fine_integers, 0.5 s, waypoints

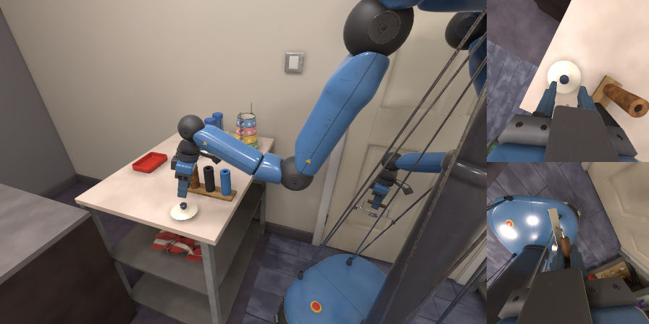R 146 -207 656, 0 0 -100, 26 -96 0, 14. L 400 553 877, 13 20 -97, 86 -52 1, 42. Base. Camera -221 682 1333, 75 -43 -51, -50 -86 -1
14562,-20658,65584,31133,4167,11,1444,40040,55305,87664,-26241,-14854,-3198,4244,0,0,0

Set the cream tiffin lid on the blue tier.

14581,-20648,65595,31134,4167,4,5,39869,56461,81306,-26399,-14427,-3139,4244,-2,6,1
